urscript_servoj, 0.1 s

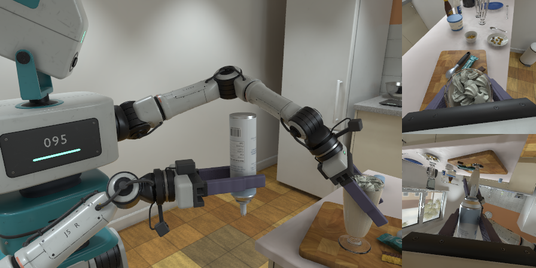R joints 56 -1 -66 99 11 -34 34, 470 286 257, 47 88 0, -88 47 -9, 53. L joints -48 119 36 84 -104 47 -125, 626 547 144, 60 30 -74, 44 -90 0, 84. Torso joints 381. Camera 856 -176 533, -73 61 -30, 65 76 -2
servoj([0.9700, -0.0244, -1.1543, 1.7360, 0.2000, -0.5952, 0.6012]) # right
rq_move(150) # right
servoj([-0.8425, 2.0690, 0.6239, 1.4732, -1.8168, 0.8134, -2.1773]) # left
rq_move(88) # left
set_torso([0.381])

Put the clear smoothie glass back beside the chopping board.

servoj([0.9232, -0.0403, -1.1536, 1.7625, 0.1388, -0.6300, 0.6078]) # right
rq_move(170) # right
servoj([-0.8645, 2.0913, 0.6252, 1.4044, -1.7748, 0.8135, -2.1925]) # left
rq_move(107) # left
